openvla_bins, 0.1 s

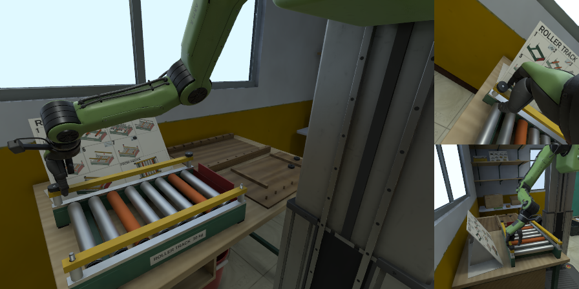R -404 109 590, -5 94 35, -68 -29 67, 25, tips 15 20 125, 14 76 126, 6 43 74, -10 40 66. Base. Camera 445, 4 -94 -34

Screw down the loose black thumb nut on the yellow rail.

129 127 131 128 128 128 24 128 128 128 128 127 127 128 128 128 128 128 128 128 128 128
